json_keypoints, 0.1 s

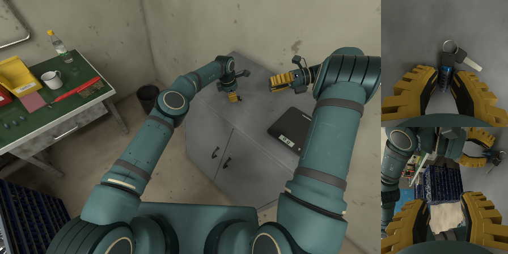R 618 -301 164, 1 91 -41, 41 -38 -83, 41. L 696 -180 16, 2 -37 -93, -100 -9 1, 20. Camera 81 3 642, 56 2 -83, 4 -100 0
{"right": {"points": [616.0, -410.1, 213.8, 605.3, -289.2, 189.7, 630.3, -312.5, 139.0]}, "left": {"points": [693.0, -134.9, 127.1, 676.1, -181.5, 16.0, 715.5, -178.1, 15.6]}}

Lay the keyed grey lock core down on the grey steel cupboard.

{"right": {"points": [616.0, -410.2, 213.8, 605.6, -289.5, 189.2, 630.0, -312.2, 139.7]}, "left": {"points": [693.0, -135.2, 127.1, 679.6, -181.1, 15.9, 712.0, -178.4, 15.6]}}
